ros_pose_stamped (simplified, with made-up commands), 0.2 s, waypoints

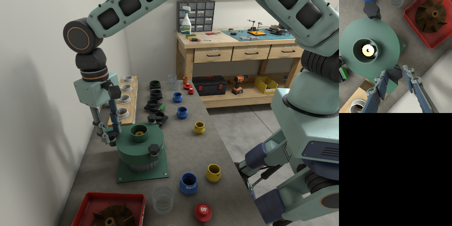R 629 181 146, 0 1 -100, 27 96 1, 40. Base. Camera 356 551 505, 18 -80 -57, -98 -21 -2
pose: {position: {x: 0.6289, y: 0.1815, z: 0.1461}, orientation: {x: -0.137, y: -0.991, z: -0.003, w: 0.001}}
gripper: {position: 0.0398}
base: {forward: 0.0000, left: 0.0000, turn_left: 0.000}

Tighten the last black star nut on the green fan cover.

pose: {position: {x: 0.6289, y: 0.1812, z: 0.1462}, orientation: {x: 0.093, y: -0.996, z: -0.002, w: 0.002}}
base: {forward: 0.0000, left: -0.0001, turn_left: 0.000}
